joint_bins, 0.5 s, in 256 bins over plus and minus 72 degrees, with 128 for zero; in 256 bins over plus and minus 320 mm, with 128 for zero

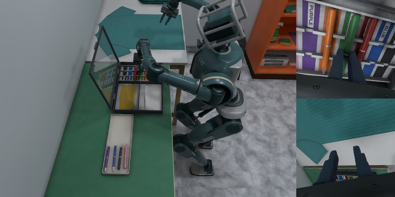R joints 103 97 -74 118 94 -96 -69, 361 -451 207, 39 -1 -92, -92 -1 -38, 30. L joints 96 -10 -100 66 95 -81 -9, 471 -122 45, 10 1 -99, 99 10 10, 10. Torso joints 264. Base. Camera 262 1089 1148, 9 -66 -75, -99 -13 0

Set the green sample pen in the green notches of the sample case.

128 128 128 128 128 128 128 69 124 128 126 127 125 131 128 1 128 128 128 128
